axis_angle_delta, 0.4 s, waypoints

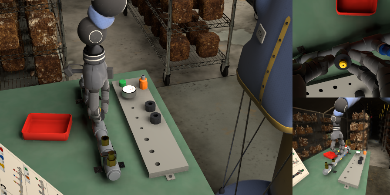R 709 51 85, 0 1 -100, -31 -95 -1, 24, tips 0 -23 175, 15 24 177, -15 23 177. Camera 832 1075 862, -21 -79 -58, -97 25 1

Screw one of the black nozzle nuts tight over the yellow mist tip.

position: 0.1 -0.2 0.1; rotation: 0.00 0.01 -1.00 47.8; gripper: 1.0; thumb: 0.0 2.4 -1.0; index: 0.0 -1.9 -0.7; middle: 0.0 -2.0 -0.7
